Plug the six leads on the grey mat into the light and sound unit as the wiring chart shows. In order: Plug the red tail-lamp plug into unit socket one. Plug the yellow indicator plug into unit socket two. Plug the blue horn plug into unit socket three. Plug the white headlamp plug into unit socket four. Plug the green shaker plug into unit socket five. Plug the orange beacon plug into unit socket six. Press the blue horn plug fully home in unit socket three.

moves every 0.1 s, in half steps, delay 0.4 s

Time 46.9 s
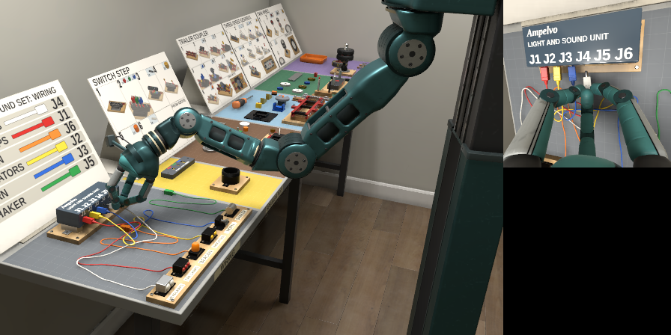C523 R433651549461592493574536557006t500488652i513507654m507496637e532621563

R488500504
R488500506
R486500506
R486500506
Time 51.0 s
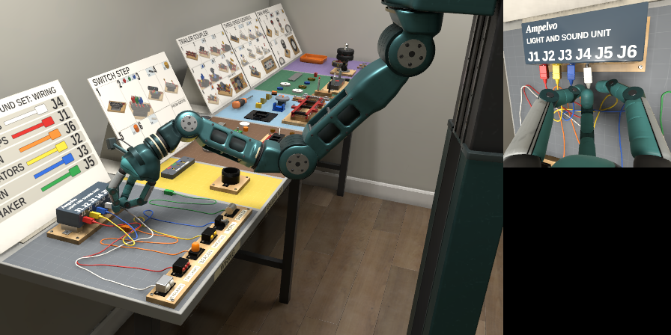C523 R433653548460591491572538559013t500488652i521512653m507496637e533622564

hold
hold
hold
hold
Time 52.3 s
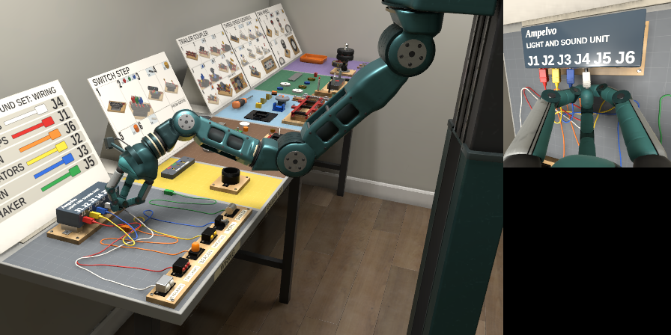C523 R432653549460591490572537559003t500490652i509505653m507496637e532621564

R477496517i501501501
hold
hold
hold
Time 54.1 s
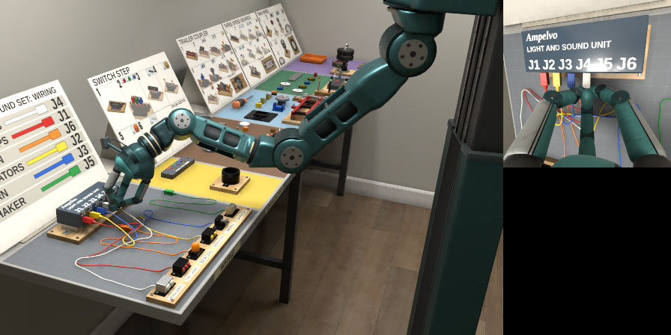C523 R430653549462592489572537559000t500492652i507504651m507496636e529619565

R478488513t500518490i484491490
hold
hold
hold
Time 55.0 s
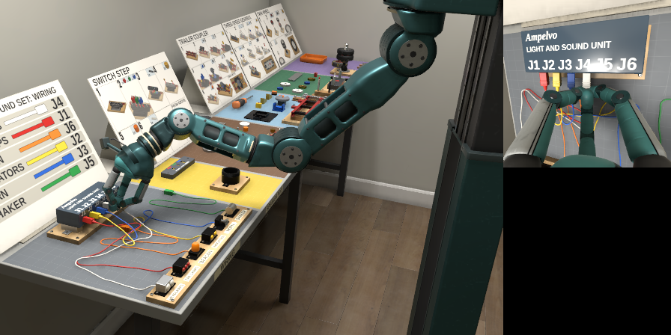C523 R430653549462592489572536559000t500493652i506504651m507496636e529618565

Rt500508497i497499499
R496500502t500504497i504502501
Rt500502496
Rt500501496
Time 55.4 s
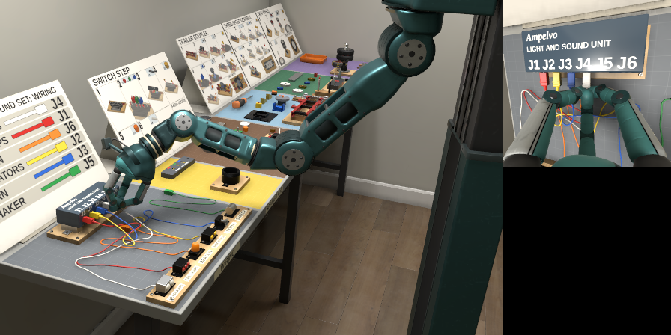C523 R430653549460591490572537559000t500492652i506504651m507496636e531620564

Rt500500497i504502501
Rt500499499i502501501
Rt500499501
Rt500499503i499500500
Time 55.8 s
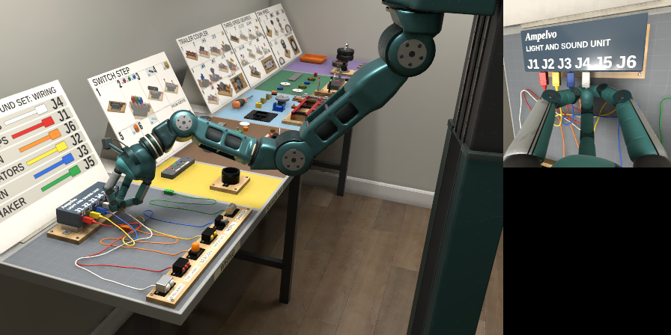C523 R431653549460591490572537559002t500491651i509505652m508495636e531620564

Rt500500504
Rt500501504
hold
Rt500500501
Rt500499499
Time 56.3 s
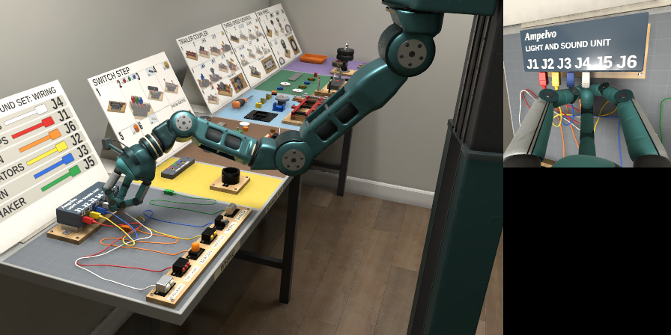C523 R431653549460591490572537559005t500490651i511507653m508495636e531620564

Rt500499496i499499499
R498500502t500494497
R512494498504500500500t500494496
R528488495508500498500t500497497
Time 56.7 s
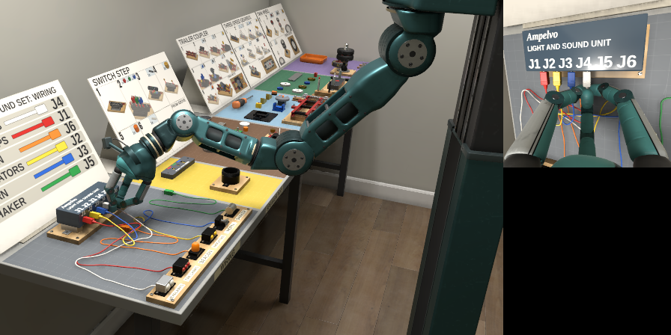C523 R431653549460591490572538559003t500491654i511506653m507496637e531620564

R544482505510498496500t500502499
R551476526510498496500t500503502
R552474554510500496500t500502503
R550482574510500496500
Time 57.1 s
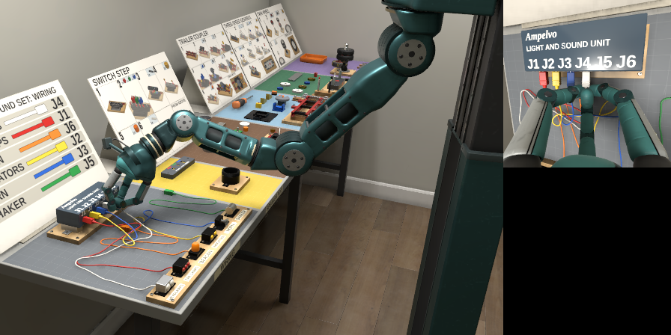C523 R431653549460591491572537559006t500486650i510506652m508496637e532621564

R551490582510498496500t500500501
R551496582510498496500t500500501
R551502582510500496500
R551506582512500496500
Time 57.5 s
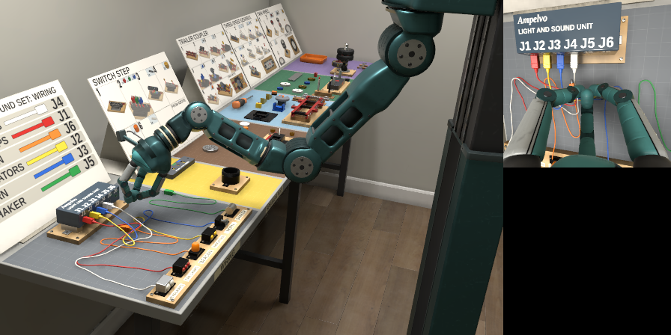C523 R440649552462592497572532562005t500487651i510506652m507496637e537625565

R549512581512498496500
R546518577510498496500
R536516561508500496500
R525512541
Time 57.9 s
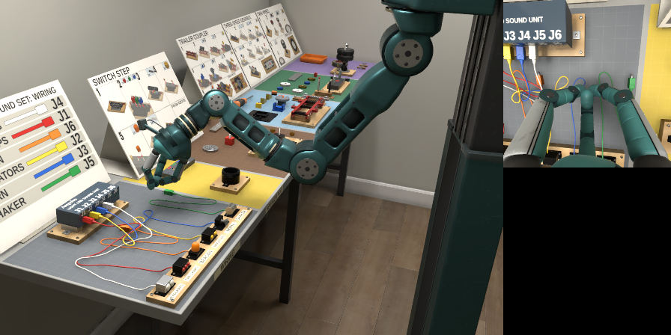C523 R452647572464593504572525565005t500488653i510506652m507496637e542628571

R513506520
R504504508
hold
hold
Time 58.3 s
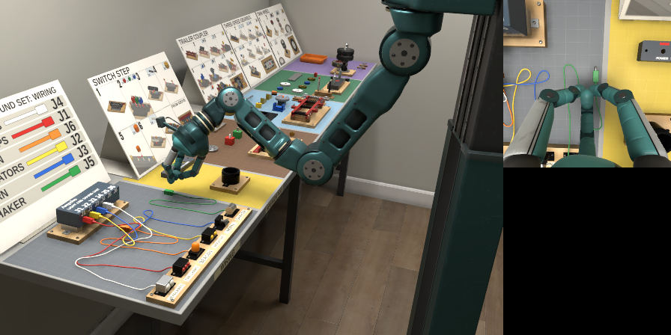C523 R461650587467594510572519567005t500488653i510506652m507496637e548631576

Rt500489500i510506500
hold
Rt500491500
hold
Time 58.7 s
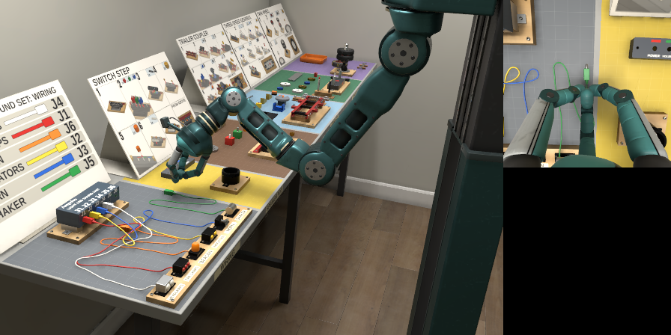C523 R463651590467594511572518567005t500488653i510506652m507496637e549631577

hold
hold
hold
hold
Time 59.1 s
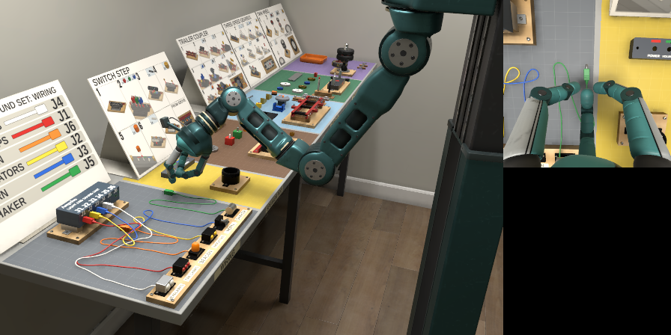C523 R462651590467594511572518567018t500478653i519511652m507496637e549631577

hold
R490514502
R482528505
R484540504
R492540502502498498500
R498534500
R500524500500500500500
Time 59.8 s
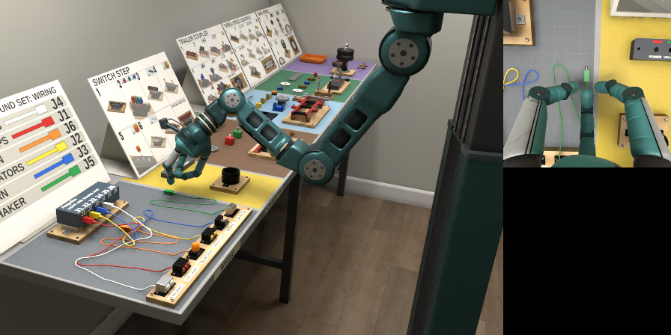C523 R461653590467594511572518567020t500477653i520512652m507496637e549631577

hold
R500504500
hold
hold
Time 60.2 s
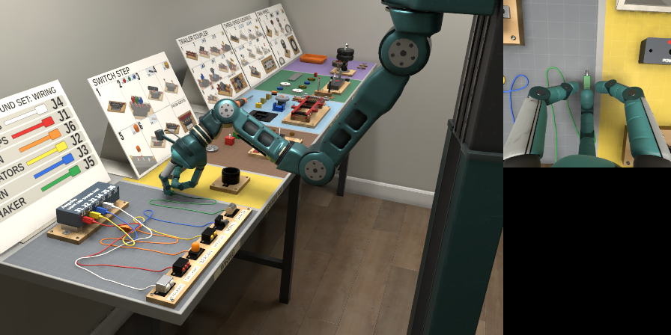C523 R460660591468594511572516567020t500477653i520512652m507496637e549631577

Rt500510500i491495500
Rt500511500i491495501
Ri490494500
hold
Rt500505499i492495498
Rt500507497i488493496
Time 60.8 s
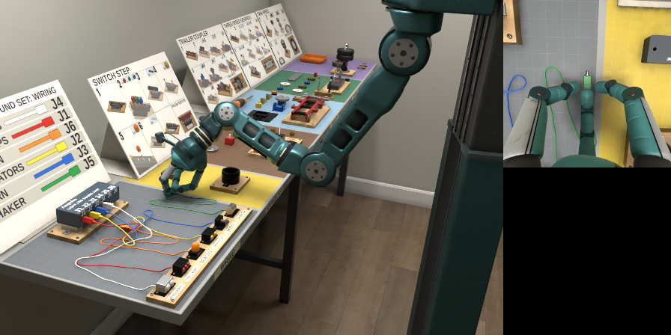C523 R460661591468594511572517567018t500479653i519511652m507496637e550631576

Rt500509496i486492494
Rt500510495i484491492
Rt500511494i482490490
Rt500513493i481489488
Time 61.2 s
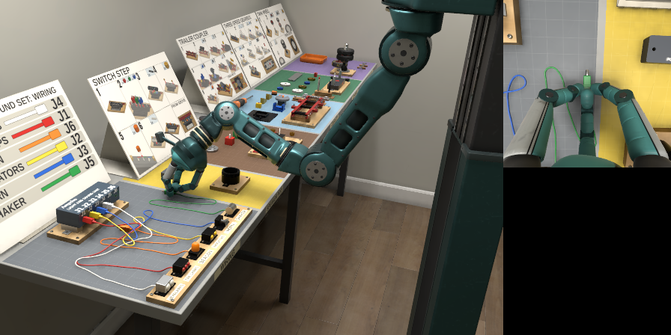C523 R460661591468594511572517567008t500486654i513507654m507496637e550631576

hold
hold
R496490492496500502500
R491478482492502502500t500503499i496498497
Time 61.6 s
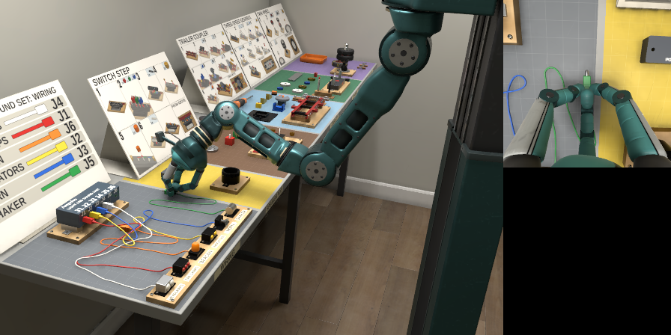C523 R460661591468594511572517567007t500486653i511506654m507496637e550631576

R483464471488502504500t500504498i495497495
R477462459488502504500t500506497
R468466443488502504500t500508496i491495493
R460476427490502504500t500510496i488493493
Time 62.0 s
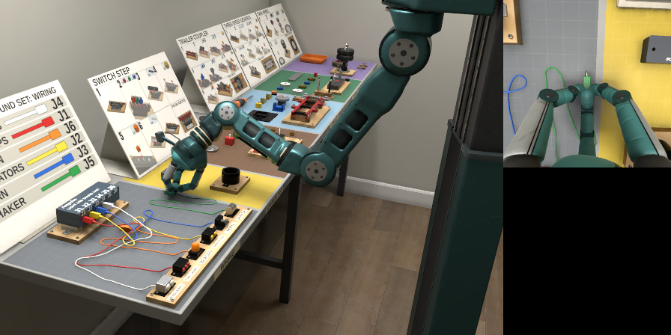C523 R460661591468594511572517567007t500486653i511506654m507496637e550631576

R457484419490502504500t500511495i485491492
R455490417488504504500
R453494417488502504500
R454496421488502504500t500502499i495497500
